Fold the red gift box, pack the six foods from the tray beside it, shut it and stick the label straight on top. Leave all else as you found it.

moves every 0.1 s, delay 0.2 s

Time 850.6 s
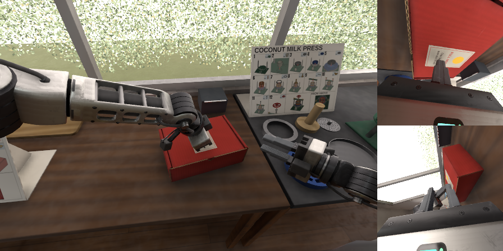C544 R554595328428515567511599490029e624551236 L513607339530588537464475590000e437530289 E484544

L500509499
L500505500
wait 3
L500492500
L500479500499500500514
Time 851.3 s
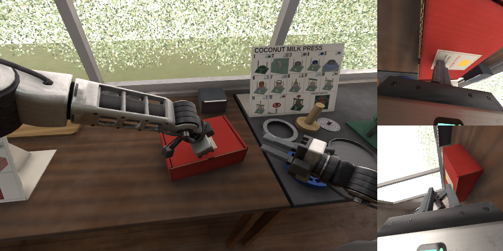C544 R554594328428515567511599490029e624551236 L514609336530588538463474589000e438530290 E484544

L499468499500500500508
L498465497500500500518
L498462496
L498460496500500500522
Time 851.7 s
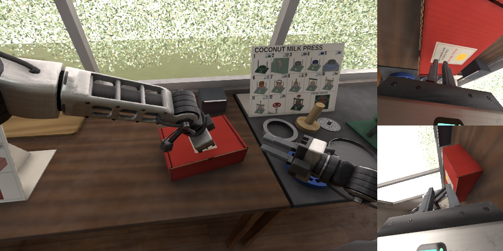C544 R554594328428515567511599490029e624551235 L514601336530588537463475590012e436525289 E484544

L498463495
L498469496
L498478497e497485495
L499485498
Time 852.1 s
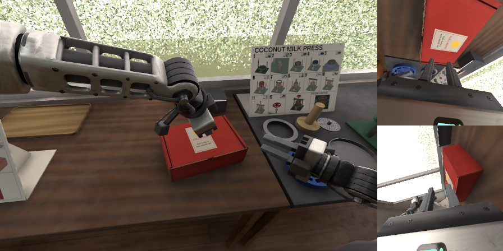C544 R554594328428515567511599490029e624551235 L513585334530588537463475590030e432516287 E484544

hold
L500498500
hold
hold
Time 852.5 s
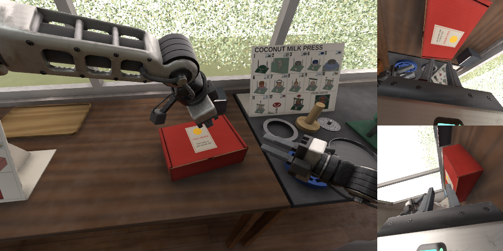C544 R554594328428515567511599490029e624551235 L512577333530588537463475590030e431511285 E484544

hold
hold
hold
hold
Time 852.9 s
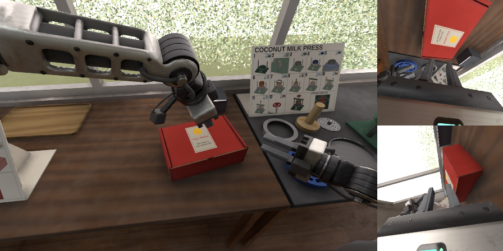C544 R554594328428515567511599490029e624551235 L512577333530588537463475590030e431511285 E484544

hold
hold
hold
hold
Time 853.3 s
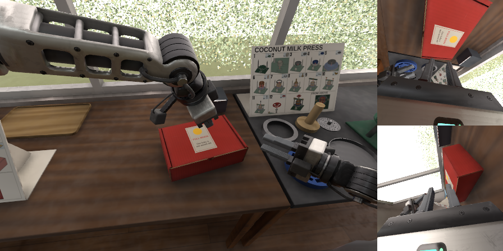C544 R554594328428515567511599490029e624551235 L512577333530588537463475590030e431511285 E484544

done
